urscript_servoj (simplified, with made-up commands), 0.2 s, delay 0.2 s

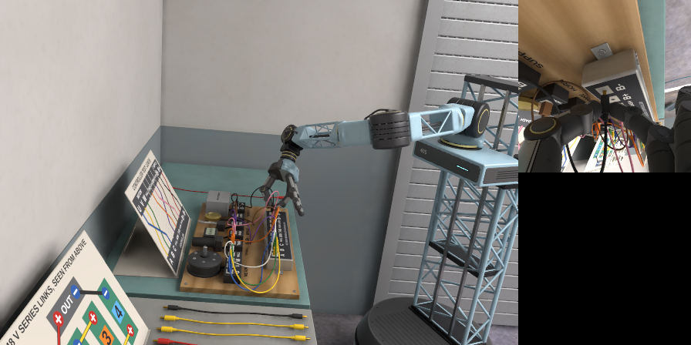R joints -24 88 -72 107 -56 -98 -35, 755 -138 915, 45 45 -77, -65 76 6, 6, tips 0 -15 175, 30 104 173, 0 14 177, -30 107 171. Torso joints 625. Base. Camera 1511 1387 1612, -39 -86 -32, -92 38 8
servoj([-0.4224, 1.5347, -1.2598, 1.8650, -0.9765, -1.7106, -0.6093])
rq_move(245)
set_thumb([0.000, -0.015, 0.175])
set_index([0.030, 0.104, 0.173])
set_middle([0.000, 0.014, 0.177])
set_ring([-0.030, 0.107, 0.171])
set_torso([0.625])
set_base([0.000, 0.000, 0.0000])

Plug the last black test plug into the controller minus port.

servoj([-0.4221, 1.5360, -1.2578, 1.8617, -0.9755, -1.7074, -0.6070])
rq_move(255)
set_thumb([0.000, 0.007, 0.165])
set_index([0.030, 0.108, 0.170])
set_middle([0.000, -0.019, 0.159])
set_ring([-0.030, 0.108, 0.170])
set_base([0.000, 0.000, 0.0002])
